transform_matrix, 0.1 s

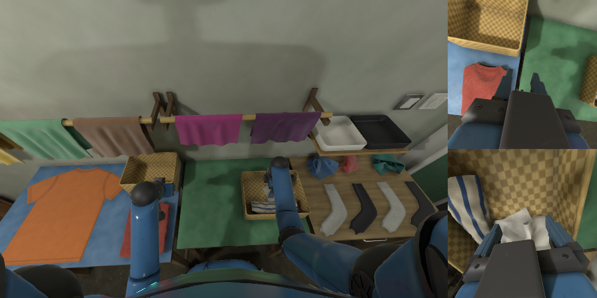R 510 -271 825, 0 0 -100, 100 -4 0, 94. L 441 219 1007, 49 0 -87, 0 -100 0, 40. Base. Head -3 52. Camera 106 -4 1684, 62 -3 -78, -5 -100 0
right matrix: 0.041 0.999 0.000 0.510 0.999 -0.041 -0.002 -0.271 -0.002 0.000 -1.000 0.825; gripper: 0.094
left matrix: 0.870 -0.002 0.493 0.441 -0.004 -1.000 0.003 0.219 0.493 -0.004 -0.870 1.007; gripper: 0.040
base: 0.000 0.000 0.000
head: -0.053 0.900

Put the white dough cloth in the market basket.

right matrix: 0.041 0.999 -0.009 0.504 0.999 -0.041 -0.002 -0.267 -0.002 -0.009 -1.000 0.830; gripper: 0.061
